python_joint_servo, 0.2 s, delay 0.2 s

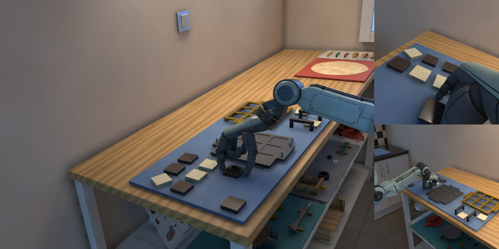R joints -3 -1 103 15 -64 5, 572 113 31, -1 31 -95, 100 4 0, 37, tips 20 18 149, 20 95 150, 8 52 90, -13 49 80. Torso joints 781. Camera 101 884 559, 58 -71 -39, -79 -60 -9
arm.servo_j([-0.050, -0.016, 1.799, 0.269, -1.123, 0.085])
arm.gripper.move(0.037)
arm.move_thumb(0.020, 0.018, 0.149)
arm.move_index(0.020, 0.095, 0.150)
arm.move_middle(0.008, 0.052, 0.090)
arm.move_ring(-0.013, 0.049, 0.080)
torso.move(0.781)

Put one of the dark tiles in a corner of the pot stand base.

arm.servo_j([-0.052, -0.015, 1.793, 0.267, -1.117, 0.086])
arm.gripper.move(0.028)
arm.move_thumb(0.020, 0.025, 0.149)
arm.move_index(0.020, 0.089, 0.150)
